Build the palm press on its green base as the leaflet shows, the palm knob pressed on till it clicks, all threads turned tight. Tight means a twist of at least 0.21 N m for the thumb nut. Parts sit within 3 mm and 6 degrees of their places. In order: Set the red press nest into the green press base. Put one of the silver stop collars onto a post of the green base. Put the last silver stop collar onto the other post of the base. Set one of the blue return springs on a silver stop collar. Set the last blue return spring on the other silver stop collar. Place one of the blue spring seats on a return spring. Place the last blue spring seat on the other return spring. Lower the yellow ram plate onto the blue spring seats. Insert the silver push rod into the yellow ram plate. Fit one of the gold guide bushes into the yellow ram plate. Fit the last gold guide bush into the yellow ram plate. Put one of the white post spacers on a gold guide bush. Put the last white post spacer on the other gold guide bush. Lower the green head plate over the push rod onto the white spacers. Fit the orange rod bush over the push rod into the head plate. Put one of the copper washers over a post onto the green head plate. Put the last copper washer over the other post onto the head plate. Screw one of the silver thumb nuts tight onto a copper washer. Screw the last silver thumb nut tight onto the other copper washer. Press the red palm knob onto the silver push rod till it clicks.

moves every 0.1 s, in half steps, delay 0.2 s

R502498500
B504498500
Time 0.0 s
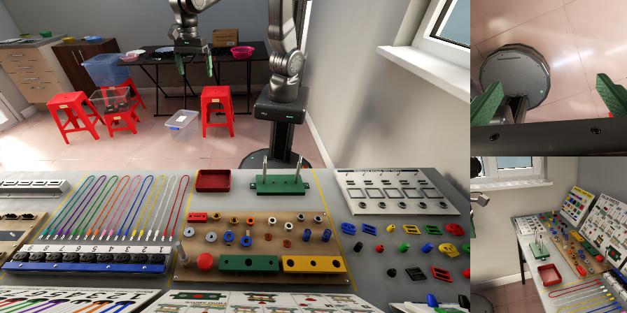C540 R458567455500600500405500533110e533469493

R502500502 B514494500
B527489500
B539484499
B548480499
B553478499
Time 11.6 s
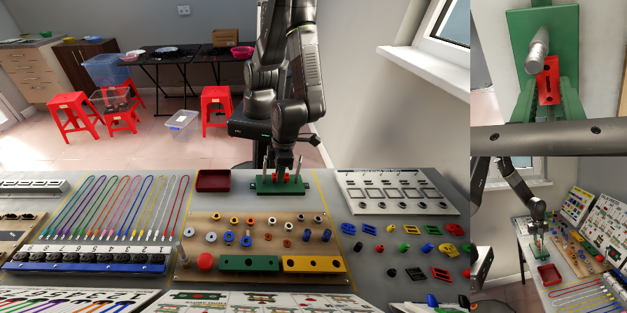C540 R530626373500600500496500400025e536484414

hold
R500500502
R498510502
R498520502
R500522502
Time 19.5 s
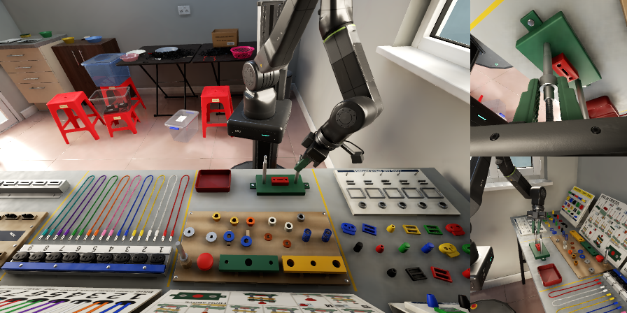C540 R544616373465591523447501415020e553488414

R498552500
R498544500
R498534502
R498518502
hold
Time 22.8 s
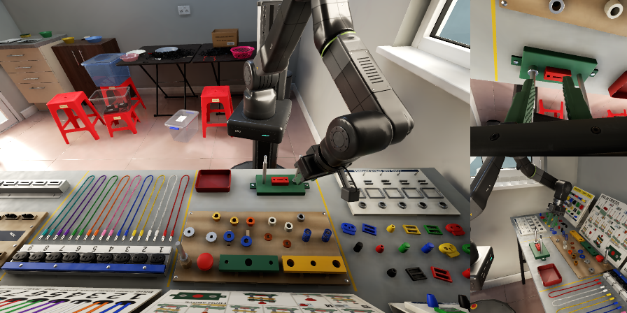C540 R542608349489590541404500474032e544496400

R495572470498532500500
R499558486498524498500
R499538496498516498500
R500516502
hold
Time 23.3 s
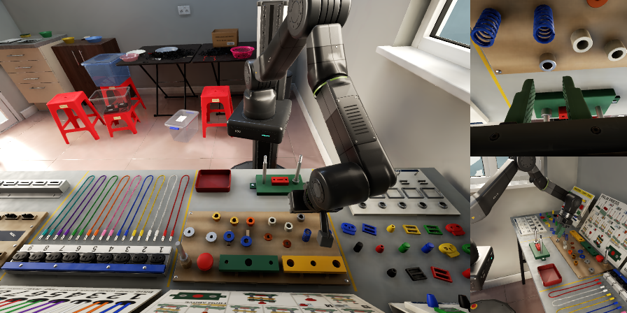C540 R541626339501591542400500502032e541512386

hold
hold
R498512500500500500500
R498526500
R498532502
R498524502
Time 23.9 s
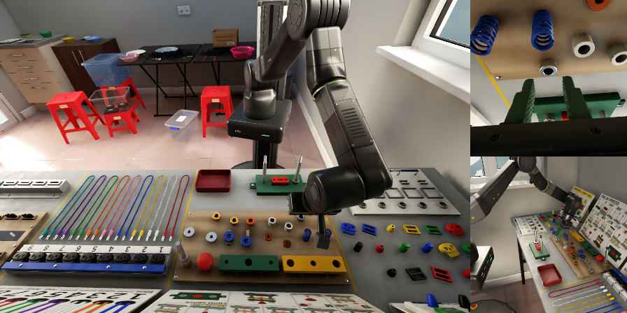C540 R541628339502591542400500504032e541514385

R498514502
hold
hold
R500498502500500500468
hold
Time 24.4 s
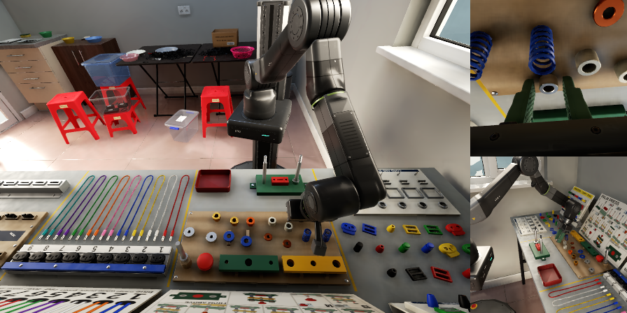C540 R541634339502591542400500504032e541517382

hold
R498498502
hold
hold
hold
hold
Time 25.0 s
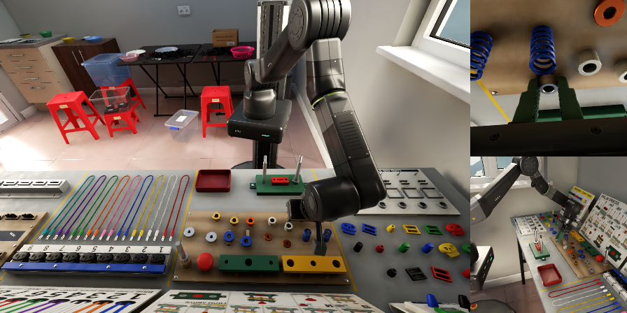C540 R541634339501591542400500504021e542517382

R496476509500510500500
R491452516500520500500
R483442526498526500500
R479444535500532500500
R476446540500534500500
R474448541500534500500
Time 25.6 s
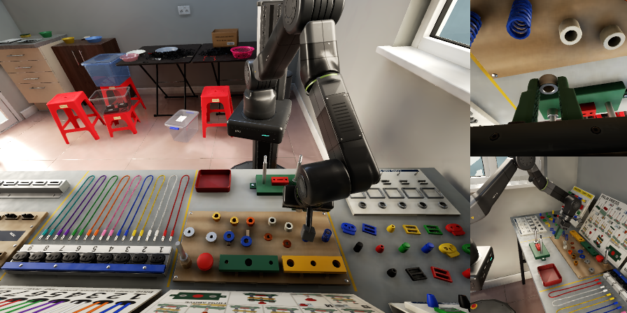C540 R539624343508591541402500519021e538510387

R475450543502534500500
R473452543502536500500
R473454543500536500500
R471454543500534500500
R471456545500534500500
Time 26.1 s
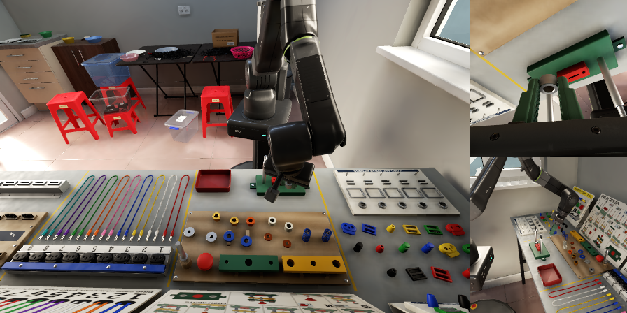C540 R532611354521591537414500550021e530495398

R471458545500534500500
R469460546500534500500
R468462548500534500500
R468470548500532500500
R469482546500530500500
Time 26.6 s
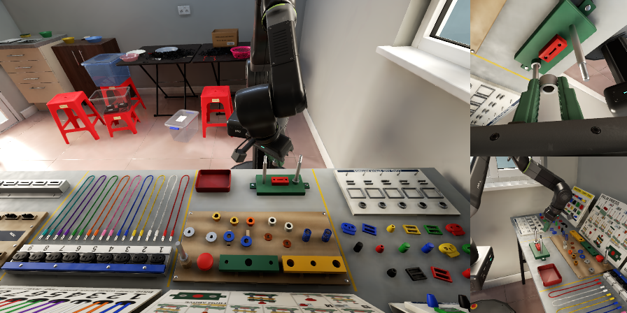C540 R524600366532591527434500576021e522483413

R479500533502524500500
R488512519500516500500
R495510507500508500500
hold
hold
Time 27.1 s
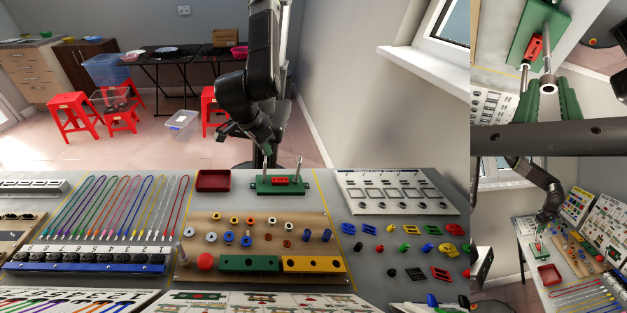C540 R518599374537591520453500588021e517478423

R500518502
R500538502
R502550502
R500552502
R500554502
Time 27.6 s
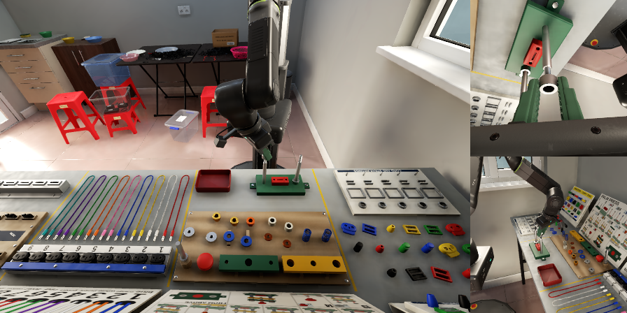C540 R518604374537591520453500588021e517479420

R500554502
R500554502
R500554502
R500554502
R500552502
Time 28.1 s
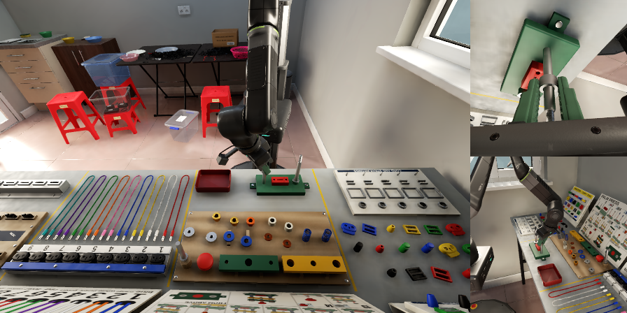C540 R518620374537591520453500588021e516486409

R500544502
R500532502
R500518502
hold
hold
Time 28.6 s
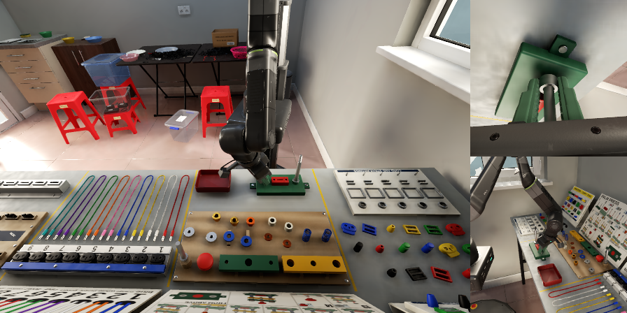C540 R518631374537591520453500588021e515494400

hold
hold
R500500502500500500510
R500500502500500500508
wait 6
R498464502
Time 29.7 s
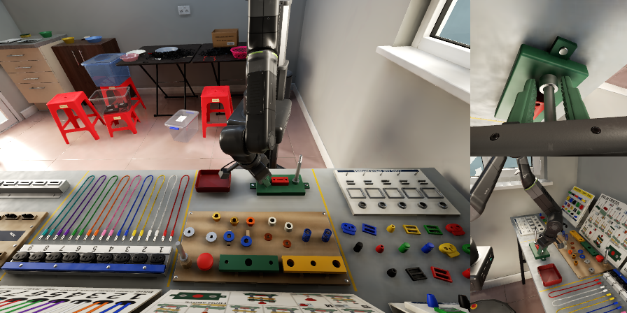C540 R518632374537591520453500588029e515495399

R498430502498500502500
R498406500495500507500
R500400498494500510500
R502396498494500512500
R501396496496500511500
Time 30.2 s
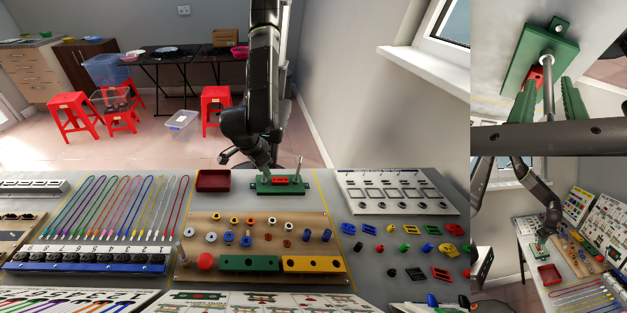C540 R518616374534592518453500588029e516486409

R506396488496500509500
R513404477494500510500
R531428456494500512500
R547460436494500512500
R555498424494500510500
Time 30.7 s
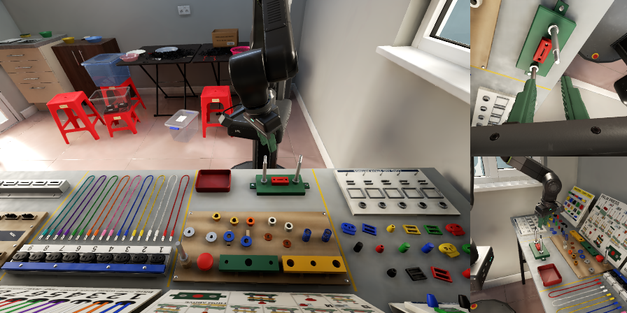C540 R520589369525596513453500588029e521474431

R554528422496500509500
R554548422494500510500
R553556427494500510500
R550558431494500510500
R548560432492500510500
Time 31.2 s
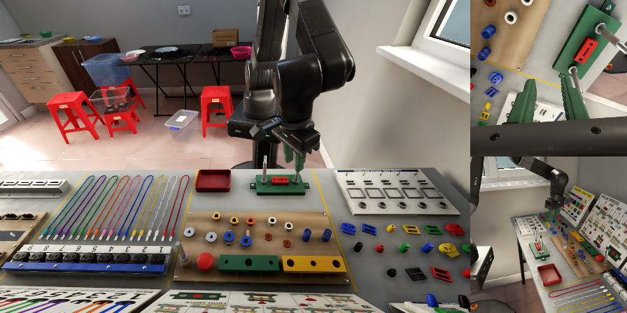C540 R535594349515599508453499588029e529479420

R546564432492500510500
R547566434492500510500
R543566437494500510500
R539562444494500510500
R526552461493500508500
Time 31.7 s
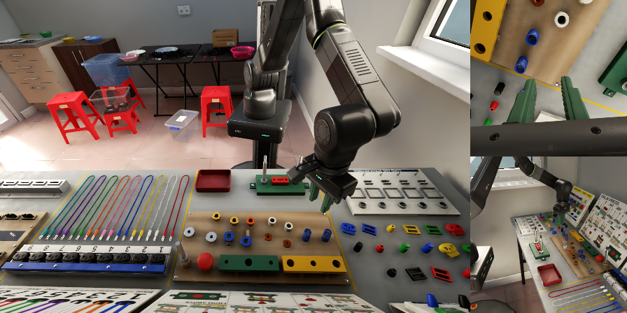C540 R548611330505600503453499588029e540493403

R514538480
R503520493496500501500
R500504498498500500500
hold
hold
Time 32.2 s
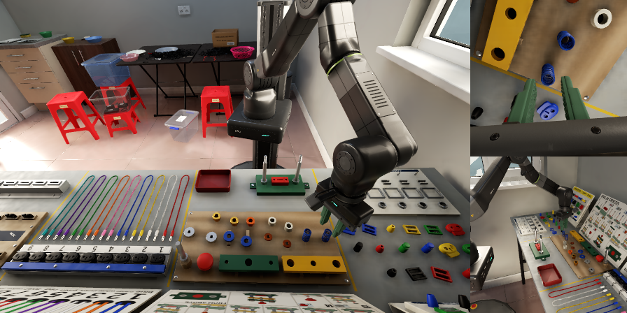C540 R553622322500600500453500588029e547504394

R500512502
R500526502
R500530502
R500522502
R500512502
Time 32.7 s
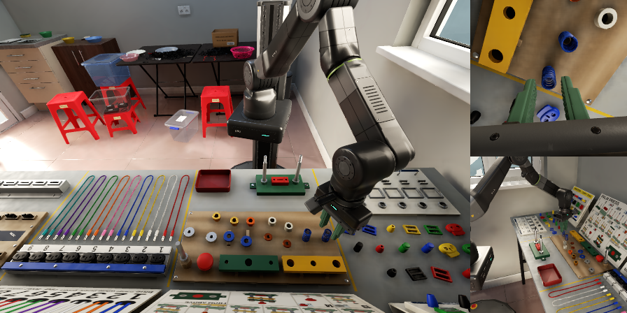C540 R553625322500600500453500588029e548506393

hold
R498498502
R498498502500500500471
hold
hold
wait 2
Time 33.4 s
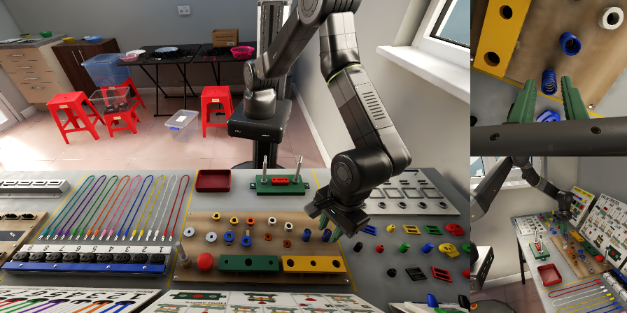C540 R554628322500600500453500588029e548508391

hold
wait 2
R498462502
R497426507
R495406526
R490410549
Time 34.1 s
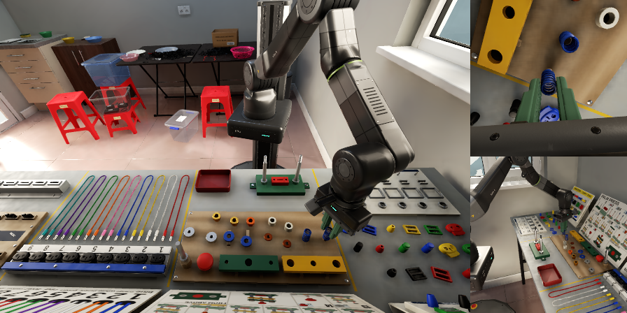C540 R554623322500600500453500588017e548506392

R487420572
R485434587
R482444596
R481450598
R479454601
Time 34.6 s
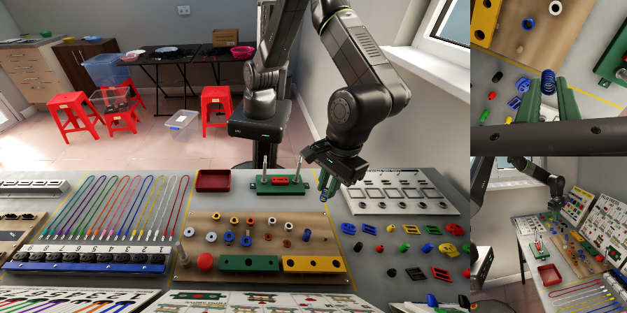C540 R551602339500600500453500588017e543488410

R480456603
R482462602
R484474596
R488500566
R493520534
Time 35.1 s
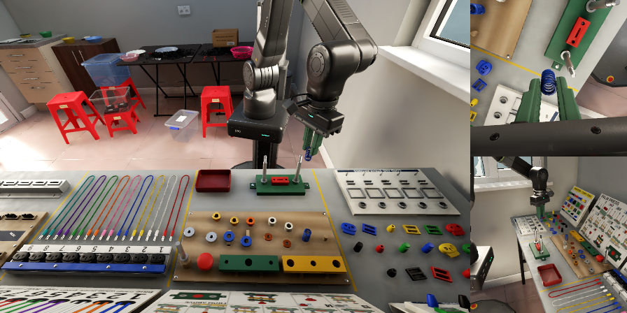C540 R546591366500600500453500588017e536474434

R496520511
hold
hold
hold
R500500502501500496500
R500500502504500491500
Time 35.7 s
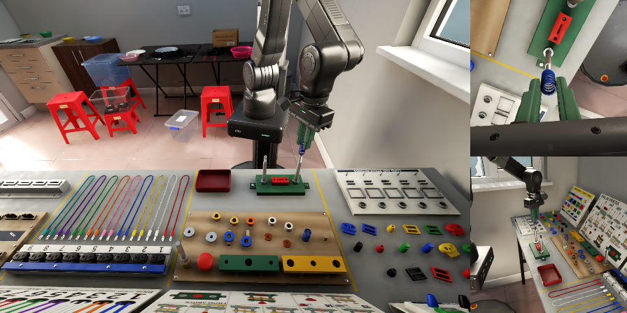C540 R544593373500600500453500588017e535472440

R500500500504500491500
R500500500504500491500
hold
R498500502
R498514502
